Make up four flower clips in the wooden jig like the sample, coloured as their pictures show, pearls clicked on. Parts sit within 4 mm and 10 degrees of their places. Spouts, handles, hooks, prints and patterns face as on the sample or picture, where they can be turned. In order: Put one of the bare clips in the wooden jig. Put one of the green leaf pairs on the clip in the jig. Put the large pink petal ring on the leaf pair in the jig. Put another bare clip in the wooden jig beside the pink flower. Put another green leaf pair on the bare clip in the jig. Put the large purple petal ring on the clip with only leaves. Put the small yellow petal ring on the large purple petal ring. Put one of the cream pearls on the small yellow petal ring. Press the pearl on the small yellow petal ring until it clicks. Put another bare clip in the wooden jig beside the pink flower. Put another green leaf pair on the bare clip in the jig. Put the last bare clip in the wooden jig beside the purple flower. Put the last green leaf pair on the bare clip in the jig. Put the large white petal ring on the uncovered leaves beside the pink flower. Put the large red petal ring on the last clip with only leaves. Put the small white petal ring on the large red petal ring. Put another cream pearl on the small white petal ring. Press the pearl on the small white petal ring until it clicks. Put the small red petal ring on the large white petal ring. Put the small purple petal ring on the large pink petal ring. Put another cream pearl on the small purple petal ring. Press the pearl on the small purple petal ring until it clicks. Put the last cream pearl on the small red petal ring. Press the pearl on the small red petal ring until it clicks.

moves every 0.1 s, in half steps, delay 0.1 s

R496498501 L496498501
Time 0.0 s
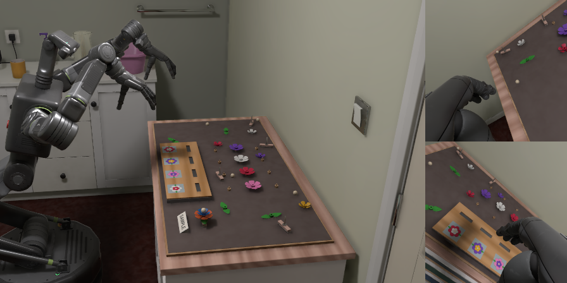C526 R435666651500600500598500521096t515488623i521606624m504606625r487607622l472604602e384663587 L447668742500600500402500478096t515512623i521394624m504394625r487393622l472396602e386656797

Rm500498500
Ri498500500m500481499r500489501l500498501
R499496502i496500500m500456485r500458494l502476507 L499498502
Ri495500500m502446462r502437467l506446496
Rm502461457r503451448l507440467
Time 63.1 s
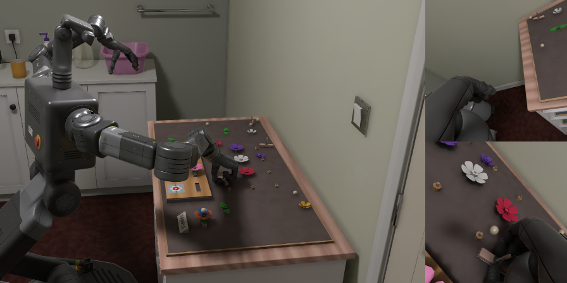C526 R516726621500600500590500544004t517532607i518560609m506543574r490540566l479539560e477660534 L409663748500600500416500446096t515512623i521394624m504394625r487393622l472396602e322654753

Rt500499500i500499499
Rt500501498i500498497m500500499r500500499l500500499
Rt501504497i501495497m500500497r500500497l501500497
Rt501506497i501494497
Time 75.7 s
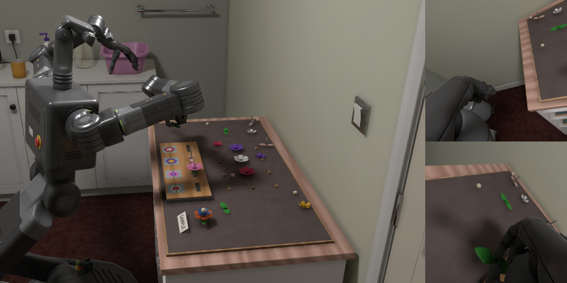C526 R470705693500600501586499552003t518533606i518558608m506544567r490541560l479541554e486641608 L408663748500600500416500446096t515512623i521394624m504394625r487393622l472396602e323654753

R543492391500530500500r499501499
R541498391500530500500t500504498i501496498m500500499l500500499
R540502394498530500500t500505498i500495498m500500498r500501498e511494417
R539508398498530500500l500500499
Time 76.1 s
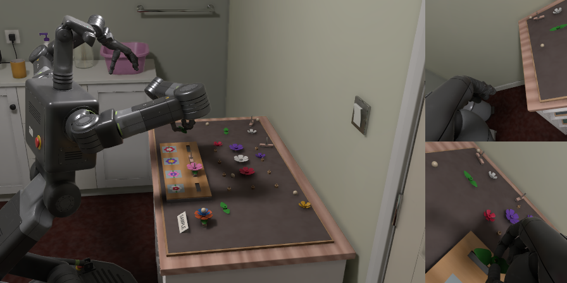C526 R478703672500600501594500533003t518533606i519558608m506544567r490542559l478541554e489640591 L409663748500600500416500446096t515512623i521394624m504394625r487393622l472396602e322654753

R534512409498526500500l500500499
R529520425498522500500t501503498i501497498
R520524448500516500500t501502499l501500500
R511526469m500500501r500500501l501500501
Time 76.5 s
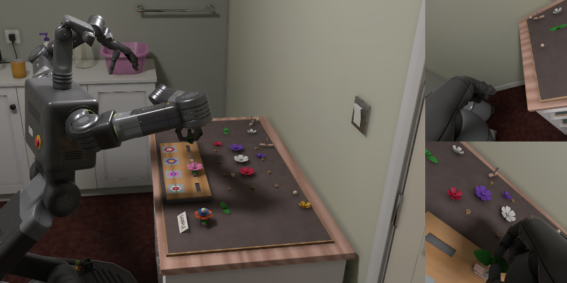C526 R485706655500600501599500516002t518534606i518558608m506544565r490542558l478541553e490642578 L408663748500600500416500446096t515512623i521394624m504394625r487393622l472396602e322654753

R504522483500504500500i500497499m500500502r500499502
Rl500499502
hold
hold
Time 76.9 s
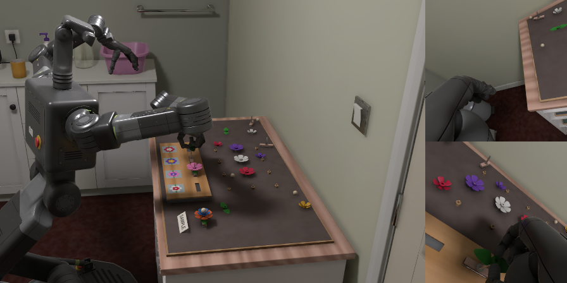C526 R486710652500600501599500514003t518534606i518558608m506544567r490541560l479540554e491644577 L408663748500600500416500446096t515512623i521394624m504394625r487393622l472396602e322654753

hold
R498500499499504496500
R497502497500510490500
R495504497499512486500
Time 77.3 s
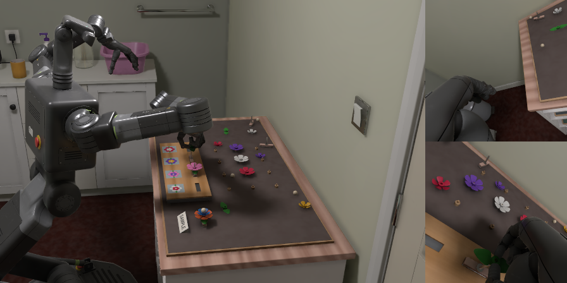C526 R486710652503600500599497511003t518534606i518558608m506544567r490541560l478540555e491644579 L408663748500600500416500446096t515512623i521394624m504394625r487393622l472396602e322654753

R496504499501512485500
R498502499501512485500
R498502499501512487500
R497506497500508492500
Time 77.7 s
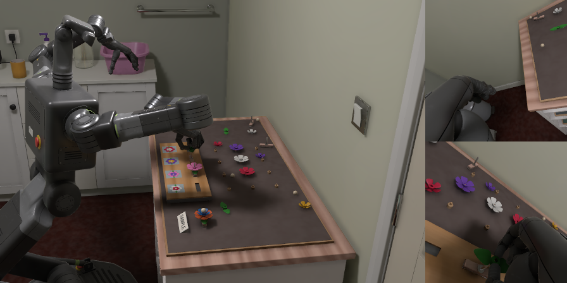C526 R485711653512599500599488502003t518534606i518558608m506544567r490541560l478540555e491644585 L408663748500600500416500446096t515512623i521394624m504394625r487393622l472396602e322654753

R499510496
R499510496
R500510498
R500510498
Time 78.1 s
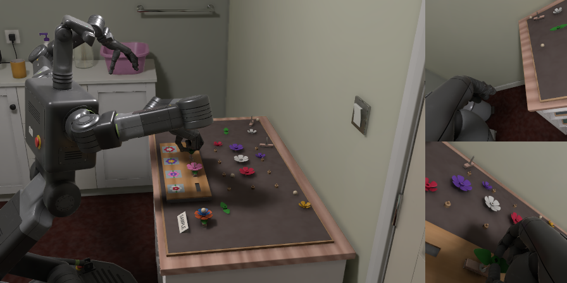C526 R485713652514599500599486501003t518534606i518558608m506544567r490541560l478540555e491645587 L408663748500600500416500446096t515512623i521394624m504394625r487393622l472396602e322654753

R500512498
R500510498
R500510498
R499510496
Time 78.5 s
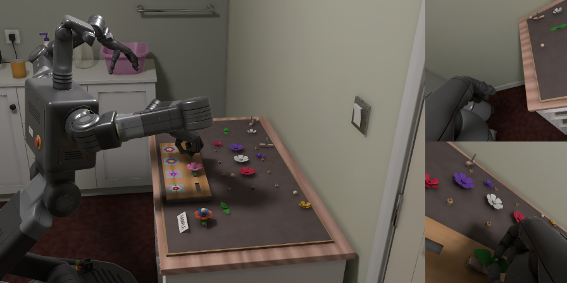C526 R485716653514599500599486501003t518534606i518558608m506544567r490541560l478540555e491647588 L408663748500600500416500446096t515512623i521394624m504394625r487393622l472396602e322654753

R499512496
R500510498
R500510498
R500510498
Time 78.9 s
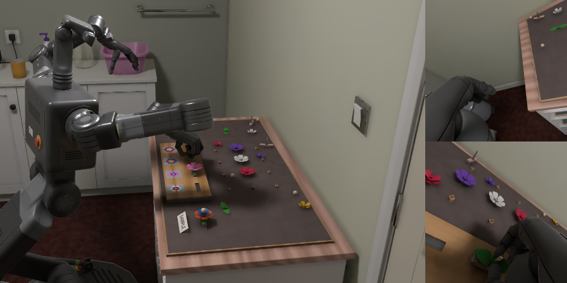C526 R485718653514599500599486501003t518534606i518558608m506544567r490541560l478540555e491648588 L408663748500600500416500446096t515512623i521394624m504394625r487393622l472396602e322654753

R499510496
hold
hold
hold
